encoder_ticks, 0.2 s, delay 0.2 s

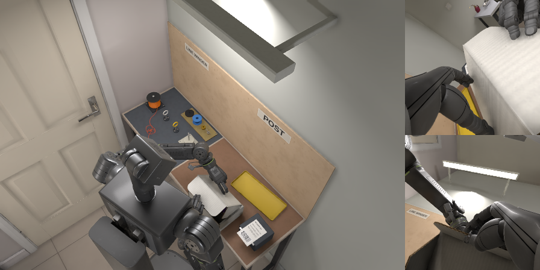R joints -10 24 -64 91 -140 -76 136, 301 -13 174, 95 31 -2, 3 -1 100, 0, tips 12 34 104, 21 43 105, 5 46 105, -9 36 47, -18 35 43. L joints 39 22 -60 95 75 -63 -58, 418 -51 150, 10 -16 -98, 30 95 -13, 81, tips 13 8 104, 20 -86 105, 5 -87 106, -9 -33 55, -18 -33 50. Torso joints 907. Base. Camera -267 -473 1644, 47 35 -81, 59 -81 -1
1935,2318,1317,3086,457,1186,3597,0,12,34,104,21,43,105,5,46,105,-9,36,47,-18,35,43,2492,2298,1360,3131,2899,1327,1391,81,13,8,104,20,-86,105,5,-87,106,-9,-33,55,-18,-33,50,907,0,0,2048

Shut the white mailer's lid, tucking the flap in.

1946,2322,1314,3072,456,1184,3616,0,20,67,83,16,29,98,4,27,94,-9,35,47,-18,35,42,2490,2299,1357,3135,2890,1331,1393,81,13,8,104,20,-86,105,5,-87,105,-9,-33,54,-17,-33,50,907,0,0,2048
